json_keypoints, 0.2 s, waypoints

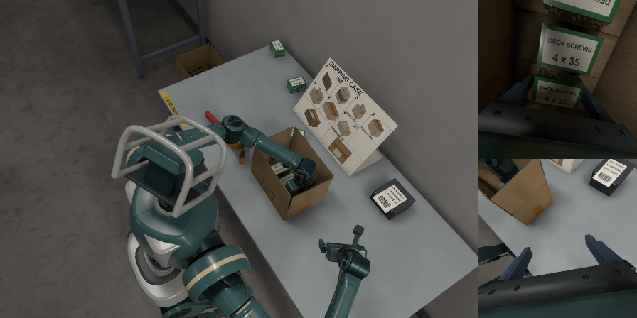R 459 -276 226, 33 47 -82, 82 -57 0, 104. L 519 8 40, 0 1 -100, 100 0 0, 94. Base. Camera -63 -479 1443, 28 45 -85, 87 -49 2
{"right": {"points": [419.5, -332.1, 324.6, 408.2, -239.8, 226.5, 509.9, -311.2, 226.4]}, "left": {"points": [518.7, 7.2, 159.9, 575.9, 8.2, 40.0, 461.6, 8.6, 39.9]}, "base": [0.0, 0.0, 0.000]}

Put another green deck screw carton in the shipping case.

{"right": {"points": [419.5, -332.3, 324.5, 408.3, -240.0, 226.4, 510.0, -311.5, 226.3]}, "left": {"points": [518.9, 7.5, 209.9, 575.9, 8.9, 89.9, 461.6, 7.9, 90.0]}}
